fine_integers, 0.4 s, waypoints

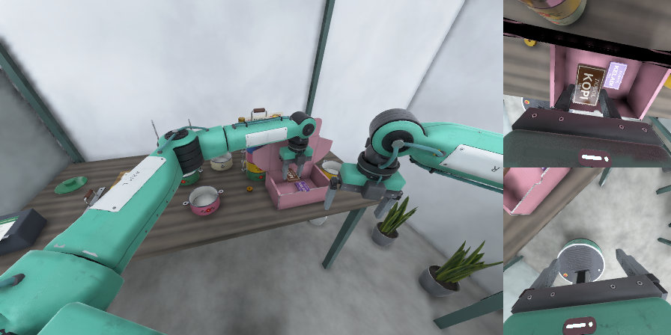R 474 -165 197, 0 0 -100, 0 -100 0, 110. L 683 -14 114, 0 1 -100, 47 -88 -1, 49. Base. Camera 141 19 536, 78 19 -60, 23 -97 0
47363,-16455,19677,-31409,15,29,11000,68297,-1429,11383,-30406,-7526,-33,4946,0,0,0

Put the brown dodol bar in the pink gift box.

47366,-16407,19662,-31420,14,12,11000,68427,-1412,4685,-30436,-7583,-83,4550,16,29,6
